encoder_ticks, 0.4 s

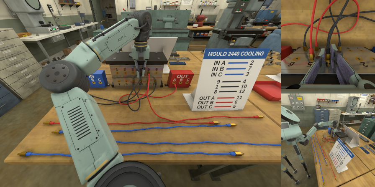R joints -30 115 73 83 -113 -109 -46, 718 -145 128, 0 0 -100, 24 97 0, 14. Torso joints 537. Base. Head -14 41. Camera 238 -21 405, 73 -19 -66, -25 -97 0
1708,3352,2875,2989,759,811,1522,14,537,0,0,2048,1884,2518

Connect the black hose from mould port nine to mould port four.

1707,3352,2875,2991,758,810,1520,26,537,0,0,2048,1884,2516
